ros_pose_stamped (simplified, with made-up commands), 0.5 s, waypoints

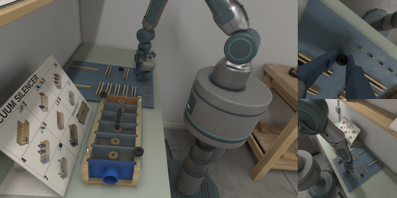R 450 -184 50, 1 -1 -100, -43 90 -1, 29. Base. Camera 353 820 621, 2 -81 -58, -98 -12 14
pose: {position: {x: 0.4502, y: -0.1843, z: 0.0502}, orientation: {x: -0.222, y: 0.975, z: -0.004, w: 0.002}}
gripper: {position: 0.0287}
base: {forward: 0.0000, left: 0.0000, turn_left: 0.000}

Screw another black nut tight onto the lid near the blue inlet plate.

pose: {position: {x: 0.4541, y: -0.1468, z: 0.1658}, orientation: {x: -0.315, y: 0.949, z: -0.003, w: 0.005}}
gripper: {position: 0.0200}
base: {forward: 0.0001, left: 0.0001, turn_left: 0.000}
